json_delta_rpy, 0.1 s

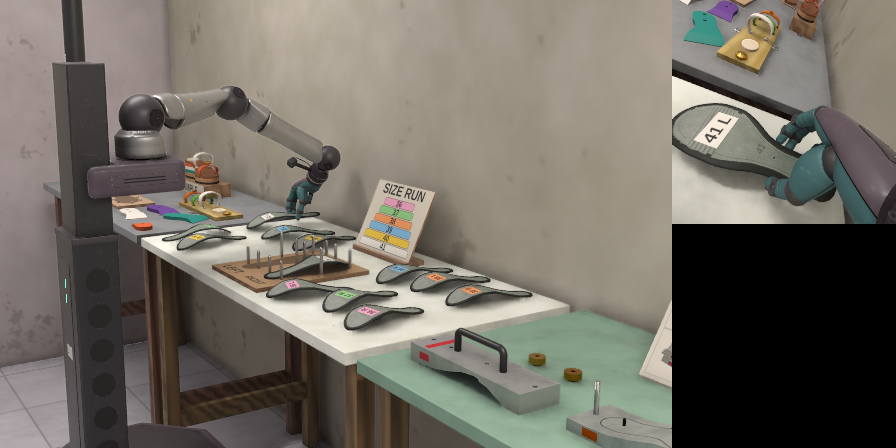R 632 238 43, -23 9 -97, 13 99 6, 42, tips 15 16 124, 24 75 125, 6 72 125, -10 41 58, -21 41 53. Base. Camera -700 -2239 601, 50 84 -21, 86 -51 0

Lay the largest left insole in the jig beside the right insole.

{"arm": {"position": {"x": -6.2, "y": -9.9, "z": 4.5}, "rotation": {"roll": 0.1, "pitch": -0.1, "yaw": -4.3}, "grip": 0.29, "little": {"little_x": -0.4, "little_y": 1.2, "little_z": -1.0}}}
